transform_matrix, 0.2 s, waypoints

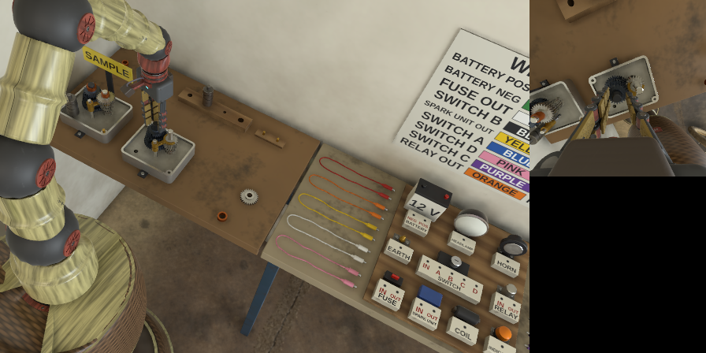R 503 103 130, 0 -1 -100, -26 -97 1, 33. Base. Camera -192 -467 1169, 56 18 -81, 50 -85 16
matrix: 0.966 -0.257 -0.002 0.503 -0.257 -0.966 -0.007 0.103 0.000 0.007 -1.000 0.130; gripper: 0.033
base: 0.000 0.000 0.000

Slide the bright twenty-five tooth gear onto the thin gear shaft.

matrix: 0.962 -0.274 -0.003 0.504 -0.274 -0.962 -0.008 0.079 -0.001 0.009 -1.000 0.156; gripper: 0.043
